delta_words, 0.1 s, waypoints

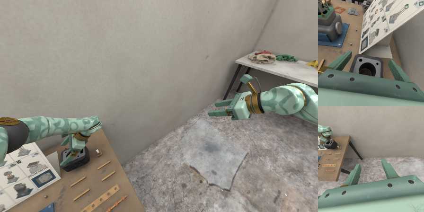R 231 333 359, -57 65 51, 65 -2 76, 60. L -475 569 291, -71 57 -41, -50 -1 86, 108. Base. Head 0 41. Camera 692, 0 66 75, 100 0 0

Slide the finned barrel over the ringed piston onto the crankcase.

R left 1 tipaway 0 L right 9 down 5 away 3 tipright 1 B501499500 E498500
